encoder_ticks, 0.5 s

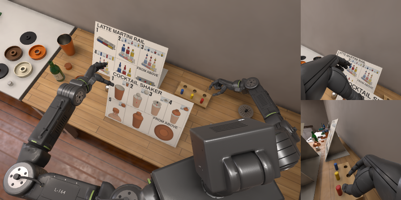R joints 6 40 -6 65 102 -55 -28, 473 -336 123, -6 71 -70, 100 8 0, 15, tips 13 20 104, 13 59 105, 5 36 62, -8 34 55, -18 33 50. L joints 72 60 -79 102 88 -28 55, 579 150 409, 1 -77 -64, -100 -1 0, 81, tips 13 10 103, 18 -89 104, 3 -90 105, -11 -90 102, -23 -88 86. Torso joints 920. Base. Camera 50 163 1243, 40 -14 -91, -34 -94 0
2111,2500,1975,2792,3214,1420,1724,15,13,20,104,13,59,105,5,36,62,-8,34,55,-18,33,50,2870,2735,1150,3211,3044,1727,2672,81,13,10,103,18,-89,104,3,-90,105,-11,-90,102,-23,-88,86,920,0,0,2048

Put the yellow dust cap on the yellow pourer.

2247,2402,1916,2620,3165,1438,1658,15,13,20,104,12,59,105,5,36,63,-8,34,55,-18,33,50,2870,2737,1150,3214,3045,1728,2673,81,13,10,103,18,-89,104,3,-90,106,-11,-90,102,-24,-88,86,920,0,0,2048
